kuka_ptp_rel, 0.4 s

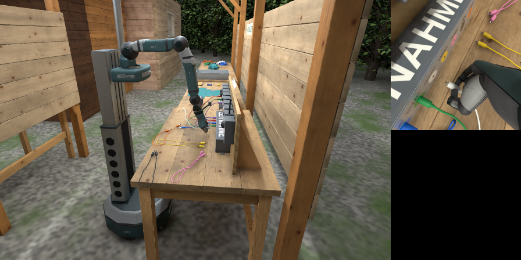R joints 5 76 95 -8 98, 578 -17 878, 37 56 -74, -1 -79 -61, 1, tips 18 35 106, 19 57 108, 6 45 63. Torso joints 915. Base. Camera 622 -1512 1509, -8 92 -39, 100 9 1

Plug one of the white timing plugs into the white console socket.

PTP_REL {A1 -0.01, A2 0.04, A3 -0.09, A4 0.07, A5 0.01}
GRIP(0.0)
